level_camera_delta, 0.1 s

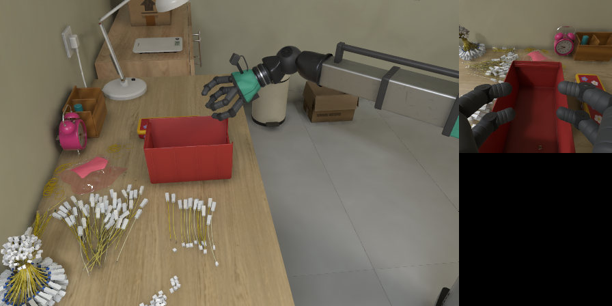R -58 503 883, -88 45 -18, -20 0 98, 53, tips 18 -35 134, 18 34 134, -18 34 134, -18 -34 134. Camera 698, 0 60 80, 100 0 0

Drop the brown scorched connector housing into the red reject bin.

done
